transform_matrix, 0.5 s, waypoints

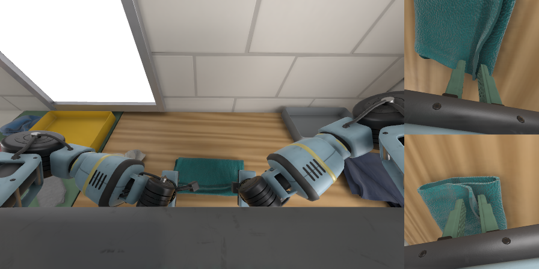R 323 -147 839, 41 -5 -91, -91 7 -42, 20. L 322 102 839, 42 -4 -91, -91 8 -42, 21. Base. Head 0 52. Camera 153 0 1373, 62 0 -79, 0 -100 0
right matrix: -0.088 -0.906 0.415 0.323 -0.996 0.075 -0.049 -0.147 0.013 -0.417 -0.909 0.839; gripper: 0.020
left matrix: -0.085 -0.905 0.417 0.322 -0.996 0.077 -0.036 0.102 0.000 -0.418 -0.908 0.839; gripper: 0.021
base: 0.000 0.000 0.000
head: 0.000 0.907

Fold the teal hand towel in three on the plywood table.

right matrix: -0.089 -0.909 0.407 0.328 -0.996 0.079 -0.041 -0.147 0.005 -0.409 -0.913 0.842; gripper: 0.025
left matrix: -0.085 -0.909 0.409 0.327 -0.996 0.081 -0.028 0.102 -0.008 -0.410 -0.912 0.840; gripper: 0.026
